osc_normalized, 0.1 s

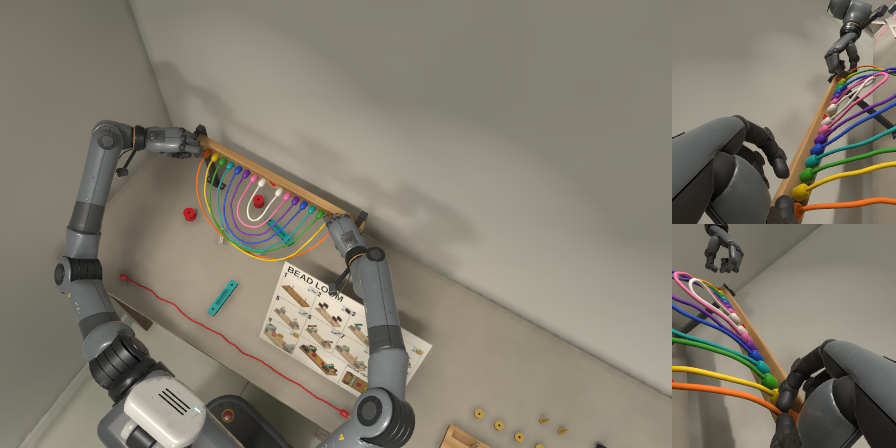R 664 123 269, 41 47 -78, 23 78 59, 0, tips 17 36 108, 24 52 110, 6 44 71, -13 40 63. L 553 536 303, 53 -26 -81, -52 66 -55, 7, tips 17 -30 107, 25 -63 109, 6 -44 75, -13 -40 66. Base. Camera 165 -213 1465, 38 25 -89, 66 -75 7

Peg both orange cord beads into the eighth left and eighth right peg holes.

[0.003, 0.000, 0.005, 0.000, 0.000, 0.000, 0.91, -0.001, -0.025, 0.005, 0.000, 0.027, 0.000, 0.000, 0.000, 0.007, 0.000, 0.000, 0.007, 0.000, 0.000, 0.000, 0.000, 0.000, 0.000, 0.86, 0.000, 0.000, 0.000, 0.000, 0.000, 0.000, 0.000, 0.000, 0.000, 0.000, 0.000, 0.000, 0.000, 0.000, 0.000]
